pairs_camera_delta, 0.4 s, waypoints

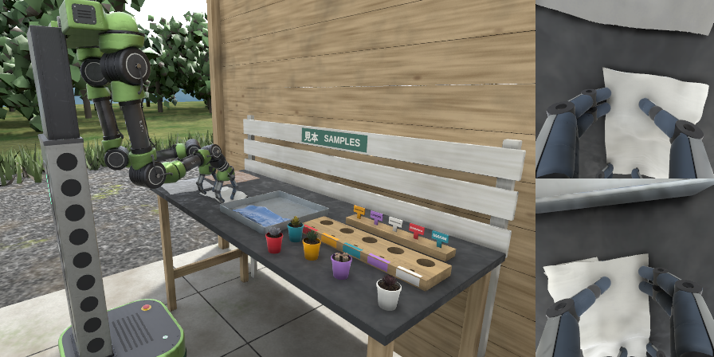R -195 91 1645, 1 97 25, -81 16 -57, 38, tips 0 -28 145, 12 27 147, -12 27 147. L -302 59 1771, 1 97 25, 81 -15 57, 38, tips 0 28 145, 12 -27 146, -12 -27 146. Base. Camera 1320, -1 -97 -25

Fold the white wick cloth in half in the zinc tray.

R: position x=+0 y=+6 z=+2 grip=+1 thumb thumb_x=+0 thumb_y=+0 thumb_z=+0 index index_x=+0 index_y=+0 index_z=+0 middle middle_x=+0 middle_y=+1 middle_z=+0 | L: position x=+0 y=+7 z=+2 grip=+1 thumb thumb_x=+0 thumb_y=+0 thumb_z=+0 index index_x=+0 index_y=+0 index_z=+0 middle middle_x=+0 middle_y=+0 middle_z=+0 | base forward=+0 left=+0 turn_left=+0.0
